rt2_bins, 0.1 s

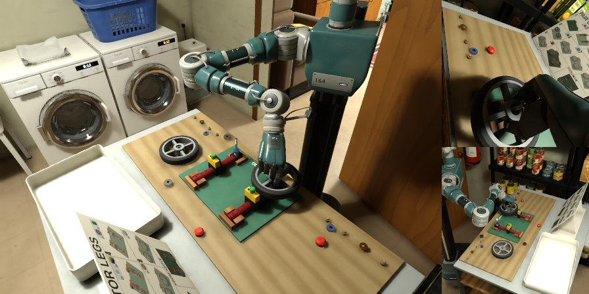R 465 -44 82, 0 0 -100, 94 35 0, 21, tips 15 22 125, 15 71 125, 6 45 63, -10 43 56, -22 41 51. Base. Camera 1060 118 703, -67 -39 -64, -47 88 -5

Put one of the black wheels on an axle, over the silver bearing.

0 128 128 133 128 128 128 193 128 126 128 128 130 128 128 128 128 128 128 128 128 128 128 128 128 128
